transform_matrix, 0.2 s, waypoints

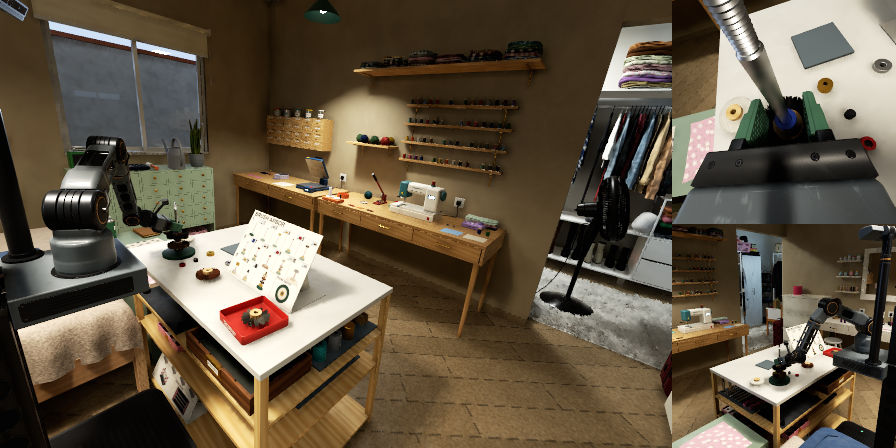R 456 393 923, 91 -8 -41, -9 -100 0, 44. Base. Camera -70 -1037 1428, 72 62 -31, 67 -74 8
matrix: 0.408 -0.089 0.909 0.456 -0.040 -0.996 -0.079 0.393 0.912 -0.004 -0.410 0.923; gripper: 0.044
base: 0.000 0.000 0.000

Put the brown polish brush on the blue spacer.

matrix: 0.408 -0.097 0.908 0.435 -0.044 -0.995 -0.087 0.393 0.912 -0.004 -0.410 0.945; gripper: 0.060
